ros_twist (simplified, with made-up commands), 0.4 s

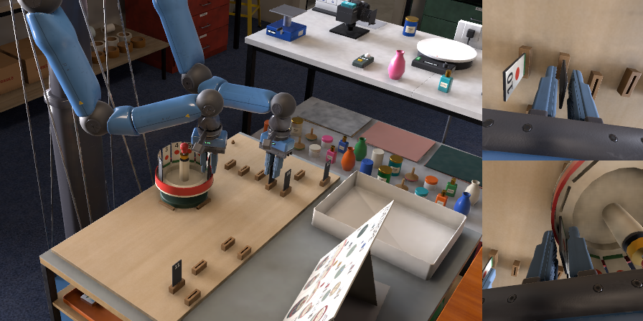R 428 38 121, -5 9 -99, -87 -50 0, 18. L 541 210 69, 0 -10 -100, -100 0 0, 18. Base. Camera 1314 -1081 1066, -48 69 -54, 80 60 6

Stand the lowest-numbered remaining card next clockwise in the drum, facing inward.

right_twist: {linear: {x: 0.000, y: 0.000, z: 0.000}, angular: {x: 0.00, y: 0.00, z: 0.00}}
right_gripper: {position: 0.018}
left_twist: {linear: {x: 0.000, y: 0.000, z: 0.000}, angular: {x: 0.00, y: 0.00, z: 0.00}}
left_gripper: {position: 0.000}
cmd_vel: {linear: {x: 0.000, y: 0.000}, angular: {z: 0.000}}
